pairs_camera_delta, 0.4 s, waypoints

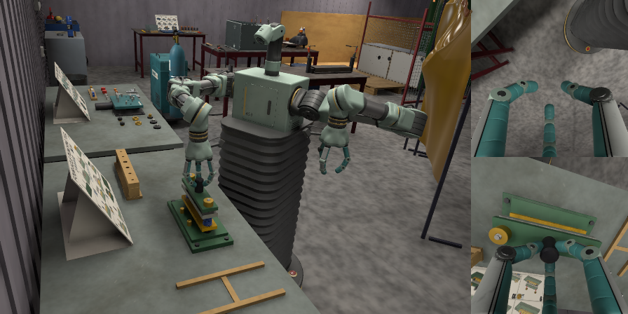R -120 80 1229, -2 91 41, 15 41 -90, 23, tips 0 -20 146, 17 9 146, -17 11 146. L 312 36 1246, -7 91 41, -35 -40 85, 44, tips 0 30 147, 26 -15 146, -26 -15 147. Base. Camera 753, 7 -91 -41

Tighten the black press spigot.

R: position x=-1 y=-3 z=-2 rotation rx=+1.8 ry=-22.2 rz=-10.1 grip=+4 thumb thumb_x=+0 thumb_y=-3 thumb_z=+0 index index_x=+2 index_y=+1 index_z=+0 middle middle_x=-2 middle_y=+1 middle_z=+0 | L: position x=+0 y=+0 z=+0 grip=+1 thumb thumb_x=+0 thumb_y=+0 thumb_z=-1 index index_x=+0 index_y=-1 index_z=+0 middle middle_x=+0 middle_y=+0 middle_z=-1
